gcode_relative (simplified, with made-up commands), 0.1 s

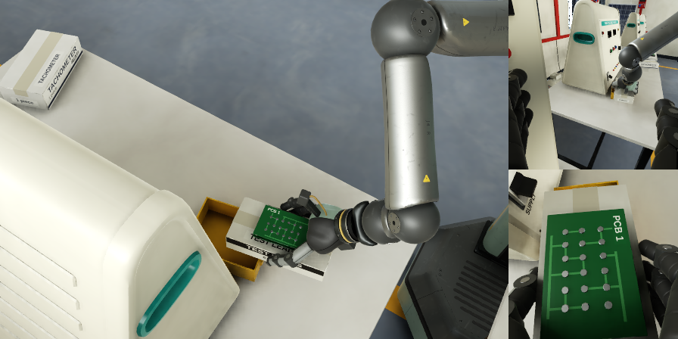R 520 -530 835, 12 -69 -71, -98 -18 0, 94, tips 0 -59 145, 23 53 147, 0 53 147, -23 53 147. L 504 19 1113, 37 -93 -7, -93 -37 -2, 126, tips 0 76 145, 23 -74 147, 0 -74 147, -23 -74 147. Camera 987 -334 1755, -50 -29 -81, -54 84 3

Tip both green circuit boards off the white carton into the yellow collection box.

T1 G91 G1 X-0.4 Y-1.6 Z-1.7 A0.4 B0.1 C0.2 S79.9
